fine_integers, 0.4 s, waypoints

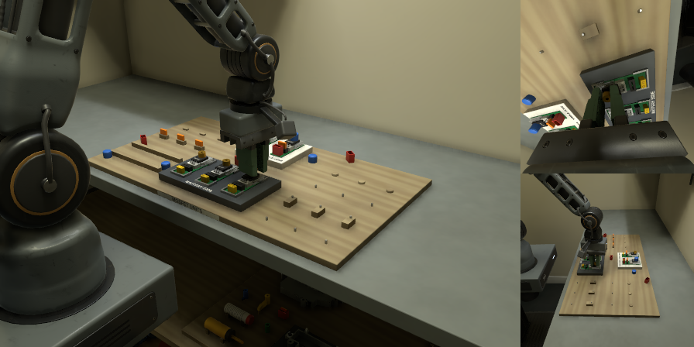R 421 -59 60, 0 0 -100, -98 19 0, 13. Base. Camera -215 -549 426, 72 54 -43, 59 -81 -2
42066,-5901,6033,20006,-24193,61,1274,0,0,0

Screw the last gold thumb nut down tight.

42137,-5964,5928,6797,-30649,72,4,30,0,-5
